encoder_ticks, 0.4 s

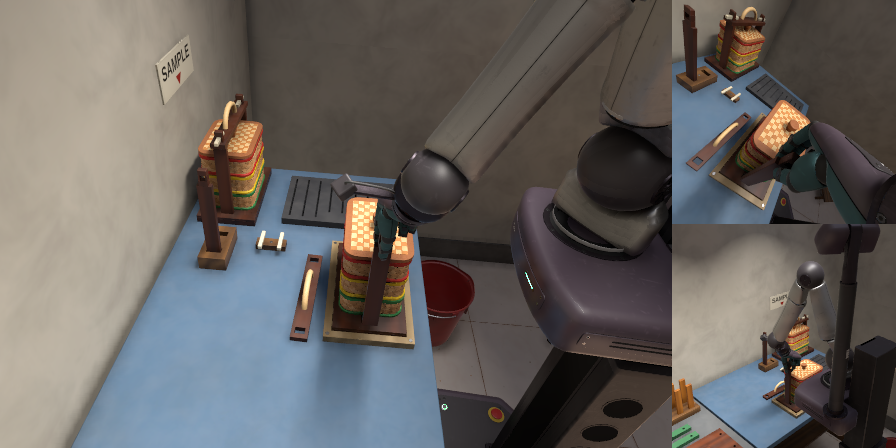R joints -36 22 -15 133 -46 44 144, 358 0 231, 4 1 -100, 12 -99 -1, 7, tips 15 36 125, 21 59 126, 3 58 124, -10 40 66, -22 39 60. Torso joints 814. Base. Camera 398 548 717, 6 -77 -63, -99 -13 6
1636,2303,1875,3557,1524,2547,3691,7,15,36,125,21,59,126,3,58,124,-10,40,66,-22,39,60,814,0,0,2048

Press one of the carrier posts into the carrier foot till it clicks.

1647,2302,1862,3564,1509,2532,3685,0,14,52,120,21,52,124,4,51,121,-11,40,66,-21,39,60,814,0,0,2048
